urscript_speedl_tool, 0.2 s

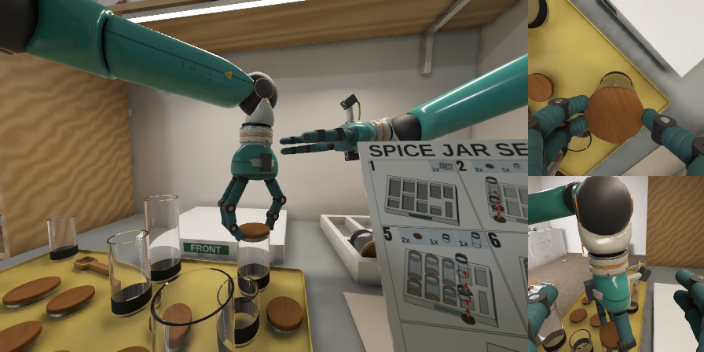R 62 -38 341, -99 10 -14, -14 1 99, 120, tips 0 -69 146, 12 68 147, -12 68 147. L -18 118 318, -2 100 -1, 85 3 53, 51, tips 0 33 144, 12 -34 146, -12 -35 146. Base. Camera 236, 0 8 100, 100 0 0

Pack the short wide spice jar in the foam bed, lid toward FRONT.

speedl(in_tool([0.000, 0.000, 0.000, 0.00, 0.00, 0.00]), a=5) # right
rq_move(13) # right
set_thumb([0.000, 0.000, 0.000]) # right
set_index([0.000, 0.000, 0.000]) # right
set_middle([0.000, 0.000, 0.000]) # right
speedl(in_tool([0.003, -0.001, -0.060, 0.00, 0.00, 0.00]), a=5) # left
rq_move(182) # left
set_thumb([0.000, 0.000, 0.000]) # left
set_index([0.000, 0.000, 0.000]) # left
set_middle([0.000, 0.000, 0.000]) # left
set_base([0.000, 0.000, 0.00])
